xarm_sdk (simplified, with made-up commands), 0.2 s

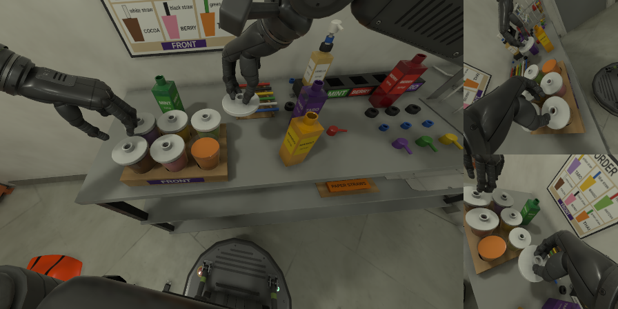R 467 56 214, 0 1 -100, 65 76 0, 16, tips 15 29 124, 25 59 126, 6 61 125, -10 42 56, -22 42 51. L 350 314 178, 0 0 -100, -50 87 0, 37, tips 15 -20 124, 24 -73 125, 7 -73 125, -10 -40 66, -22 -39 60. Base. Head 10 45. Camera 169 16 426, 54 12 -83, 17 -98 -3
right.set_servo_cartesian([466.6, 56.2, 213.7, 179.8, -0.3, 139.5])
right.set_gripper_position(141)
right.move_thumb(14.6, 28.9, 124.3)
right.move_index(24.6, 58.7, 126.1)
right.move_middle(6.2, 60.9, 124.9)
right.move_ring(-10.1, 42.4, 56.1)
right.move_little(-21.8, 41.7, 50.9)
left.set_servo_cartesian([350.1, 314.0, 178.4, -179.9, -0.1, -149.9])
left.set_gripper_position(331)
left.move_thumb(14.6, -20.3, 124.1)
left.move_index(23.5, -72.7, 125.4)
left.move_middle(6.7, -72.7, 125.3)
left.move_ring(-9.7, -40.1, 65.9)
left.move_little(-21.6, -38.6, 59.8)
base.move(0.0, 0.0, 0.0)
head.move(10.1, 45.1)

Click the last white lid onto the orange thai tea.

right.set_servo_cartesian([427.2, 97.1, 201.6, 179.9, -0.3, 140.0])
right.set_gripper_position(9)
right.move_thumb(17.0, 47.2, 118.8)
right.move_index(22.4, 49.0, 122.9)
right.move_middle(5.8, 53.1, 121.4)
right.move_ring(-10.6, 41.9, 56.7)
right.move_little(-21.4, 41.7, 50.8)
left.set_servo_cartesian([350.3, 314.1, 178.3, -179.8, -0.2, -149.9])
left.set_gripper_position(330)
left.move_thumb(14.5, -20.5, 124.0)
left.move_index(23.5, -72.6, 125.4)
left.move_ring(-9.8, -40.1, 65.5)
left.move_little(-21.4, -38.6, 59.9)
base.move(0.0, -0.1, 0.0)
head.move(10.0, 45.1)
